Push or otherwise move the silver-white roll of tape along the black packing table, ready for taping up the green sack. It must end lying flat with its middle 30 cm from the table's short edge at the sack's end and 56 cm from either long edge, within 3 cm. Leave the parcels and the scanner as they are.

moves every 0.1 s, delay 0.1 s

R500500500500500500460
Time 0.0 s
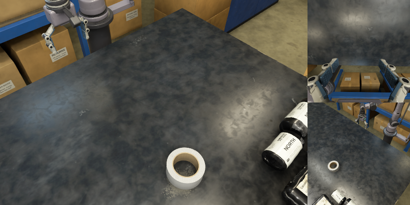C550 R429633421499600500426500433106

R505501496500500500460
R513502489499500499460
R522504480498500498460
R531506472497500497460
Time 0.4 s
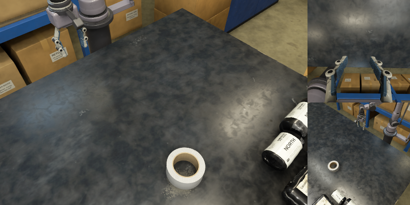C550 R435634417501600499426500433053

R537507467496500496460
R539507466496500496460
R539507466496500496481
R539508466495500495500
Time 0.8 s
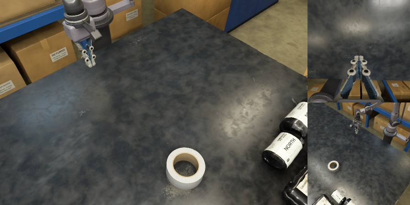C550 R451637402506600493426500433000

R539508466495500495500
R539508466495500495500
R538509466495500495500
R538510466494500495500
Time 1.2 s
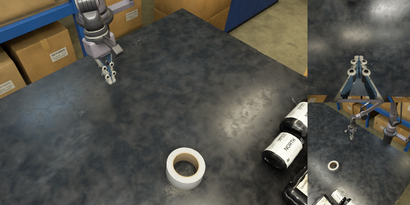C550 R469641386513598486426500433000

R538510466494500495500
R537510466495500495500
R537511467495500495500
R538512467495500495500
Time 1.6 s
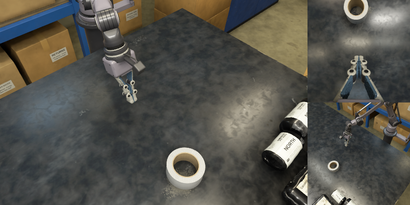C550 R486646371520596478426500433000

R538513467495500495500
R538514466494500496500
R536515467495500496500
R536517468495500495500
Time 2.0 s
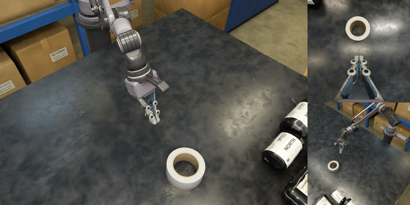C550 R500651358525593472426500433000

R536519468495500495500
R535521469495500496500
R531522472496500497500
R526522476497500497500
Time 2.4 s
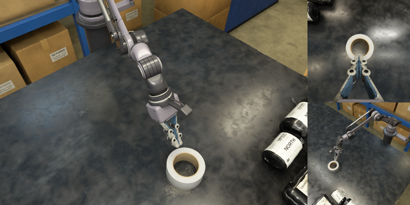C550 R517661342531589466426500433000

R520519482497500497500
R513515489
R507509494
hold
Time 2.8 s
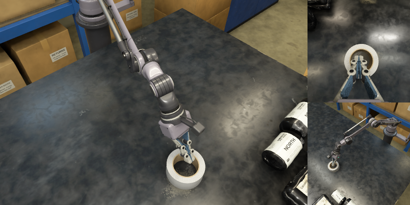C550 R524668337533587463426500433000

hold
hold
hold
R496506498
R493512497499500500500
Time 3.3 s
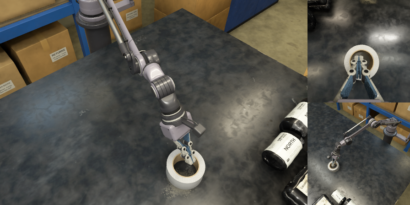C550 R524668336533587463426500433000

R494516498
R499518501
R504517506
R508513512
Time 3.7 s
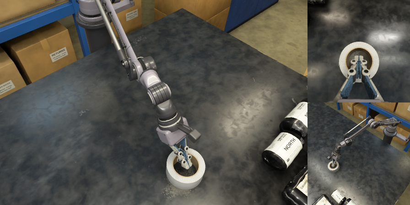C550 R522676336533586462426500433000

R512507519
R515502524
R520500531
R522500535
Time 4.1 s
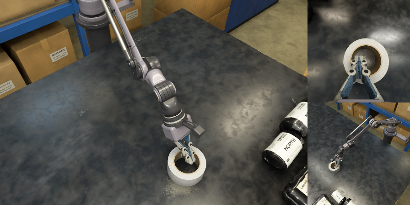C550 R528678345533586462426499433000

R524501537
R523501536
R523500536501500500500
R523500537
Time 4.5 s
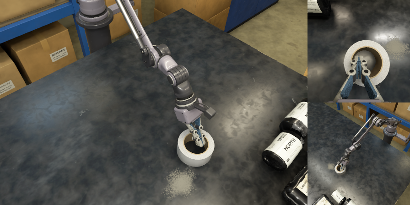C550 R537678359533586462426499433000

R522500536
R523501536
R523500536
R523500537
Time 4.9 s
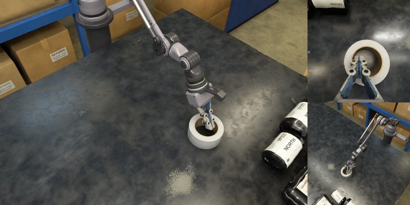C550 R548678377534586463426500433000

R522500536
R523501536
R523501536
R522501535
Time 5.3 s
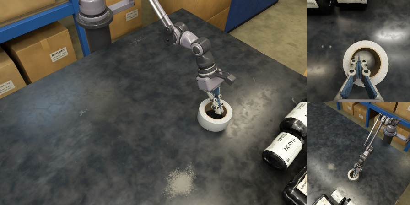C550 R558678393533586462426500433000

R523500537
R523500537
R522500535
R521500534
